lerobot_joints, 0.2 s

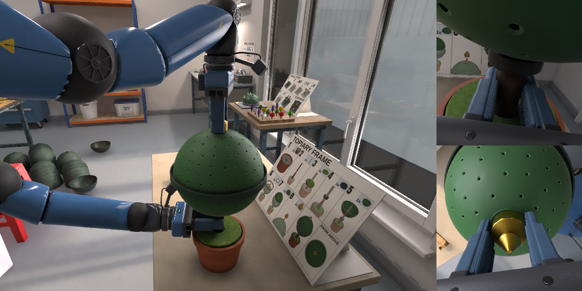R joints -33 68 41 0 -108 -113, 635 146 414, 0 0 -100, -55 -83 0, 38. L joints 3 7 56 130 -34 43, 635 146 136, 92 -39 -4, -39 -92 0, 29. Torso joints 713. Base. Camera 405 -367 595, 37 84 -39, 92 -40 1
{"right_j1.pos": -33.1, "right_j2.pos": 67.6, "right_j3.pos": 40.8, "right_j4.pos": 0.0, "right_j5.pos": -108.3, "right_j6.pos": -113.3, "right_grip.pos": 41, "left_j1.pos": 2.7, "left_j2.pos": 7.1, "left_j3.pos": 56.3, "left_j4.pos": 130.2, "left_j5.pos": -34.3, "left_j6.pos": 43.3, "left_grip.pos": 31, "t1.pos": 712.6, "forward.pos": 0.0, "left.pos": 0.0, "turn_left.pos": 0.0}

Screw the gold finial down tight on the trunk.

{"right_j1.pos": -33.1, "right_j2.pos": 67.7, "right_j3.pos": 40.4, "right_j4.pos": 0.0, "right_j5.pos": -108.1, "right_j6.pos": -84.8, "right_grip.pos": 31, "left_j1.pos": 2.8, "left_j2.pos": 7.1, "left_j3.pos": 56.4, "left_j4.pos": 130.1, "left_j5.pos": -34.2, "left_j6.pos": 43.5, "left_grip.pos": 0, "t1.pos": 712.6, "forward.pos": 0.0, "left.pos": 0.1, "turn_left.pos": 0.0}
